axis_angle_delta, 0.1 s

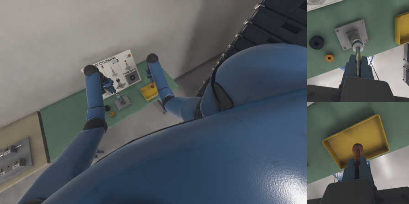R 568 -310 1021, 0 0 -100, -19 -98 0, 11. L 602 10 1066, -9 -20 -98, -40 -89 21, 11. Base. Camera 84 -32 1750, 38 -22 -90, -51 -86 0

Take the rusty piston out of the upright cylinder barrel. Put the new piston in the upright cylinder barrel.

right position: 0.0 0.0 0.0; gripper: 0.0
left position: -0.4 -0.9 -0.5; rotation: 0.91 -0.41 0.00 7.3; gripper: 0.0
base: 0.0 0.0 0.0
